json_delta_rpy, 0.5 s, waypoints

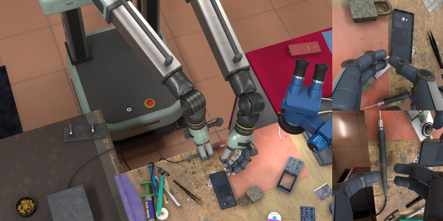R 727 55 103, 25 9 -96, 97 3 26, 19, tips 0 -19 129, 12 17 131, -12 17 131. L 816 121 121, 37 -29 -88, -6 -95 29, 4, tips 0 11 145, 12 -10 146, -12 -10 146. Camera 1402 -342 1737, -46 18 -87, 34 94 1

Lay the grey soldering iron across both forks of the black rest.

{"right": {"position": {"x": 0.6, "y": 0.6, "z": -4.9}, "grip": 0.16, "thumb": {"thumb_x": 0.0, "thumb_y": -0.5, "thumb_z": 0.3}, "index": {"index_x": 0.0, "index_y": 0.6, "index_z": 0.3}, "middle": {"middle_x": 0.0, "middle_y": 0.6, "middle_z": 0.3}}, "left": {"position": {"x": 0.4, "y": -0.2, "z": -9.9}, "grip": 0.04, "thumb": {"thumb_x": 0.0, "thumb_y": 0.3, "thumb_z": 0.1}, "index": {"index_x": 0.0, "index_y": -0.4, "index_z": 0.1}, "middle": {"middle_x": 0.0, "middle_y": -0.4, "middle_z": 0.1}}}
